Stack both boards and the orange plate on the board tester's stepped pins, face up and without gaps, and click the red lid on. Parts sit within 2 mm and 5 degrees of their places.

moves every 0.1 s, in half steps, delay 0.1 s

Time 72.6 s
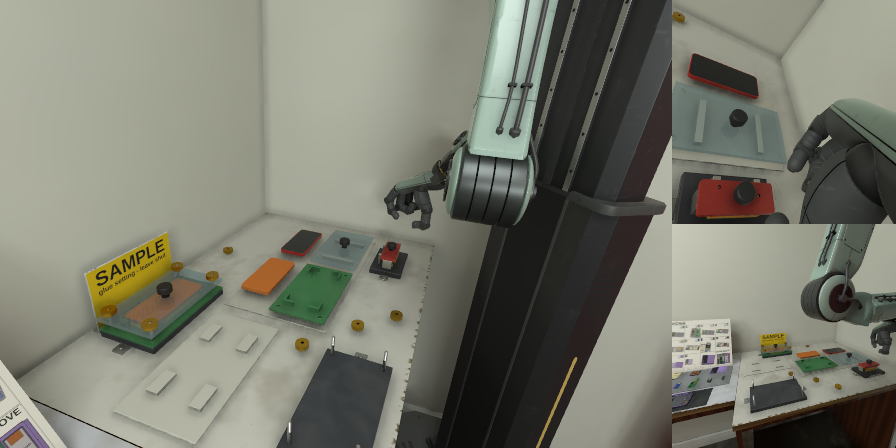C523 R551590468497600504434495575028t522523629i522589630m508552589r487548580e551531364

hold
hold
hold
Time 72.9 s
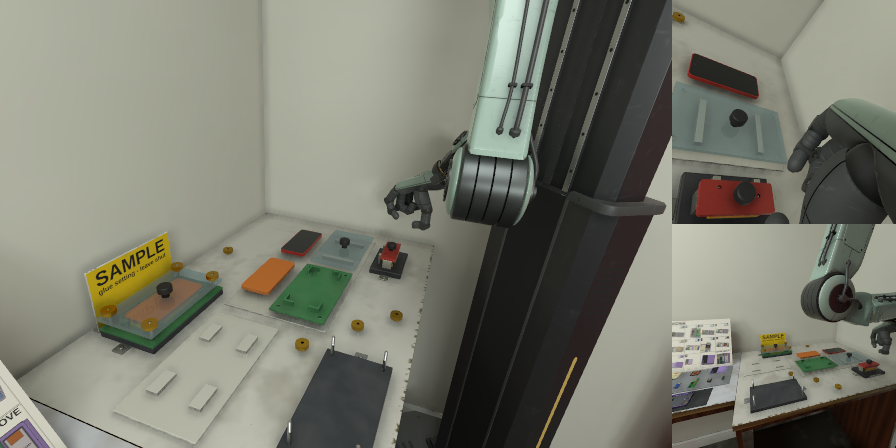C523 R551590468497600504434495575028t522523629i522589630m508552589r487548580e551531364

done
